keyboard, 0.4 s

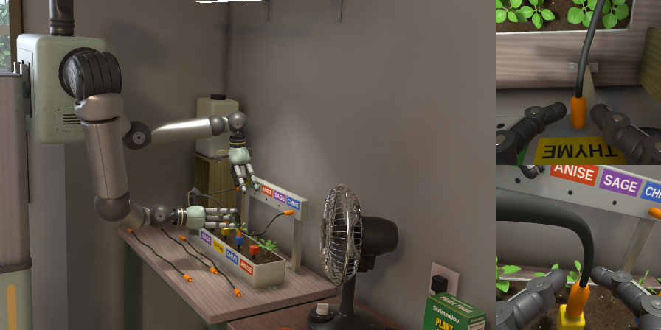R -37 601 1814, 94 9 33, 34 -31 -89, 20, tips 0 -20 145, 23 102 130, 0 18 147, -23 102 129. L -5 536 2013, 8 99 6, -42 -2 91, 20, tips 0 20 145, 23 -103 129, 0 -18 146, -23 -103 129. Base. Camera 751, 1 22 97, 100 -5 0

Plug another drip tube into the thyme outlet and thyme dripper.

R> a8 f2 s5 index 0 1 -1 L> x1
